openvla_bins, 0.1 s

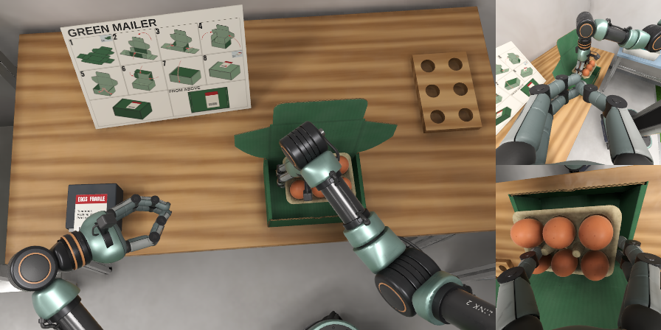R 140 26 1213, 15 27 95, -99 10 13, 109, tips 0 -64 147, 12 62 148, -12 63 148. L -154 86 945, 79 -33 52, 51 82 -25, 0, tips 0 4 145, 12 -5 146, -12 -4 146. Base. Camera 1322, 0 -29 -96

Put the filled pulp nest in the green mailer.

128 132 140 128 128 128 192 128 128 128 128 128 128 128 128 128 128 128 128 128 128 128 0 128 128 128 128 128 128 128 128 128 128 128 128
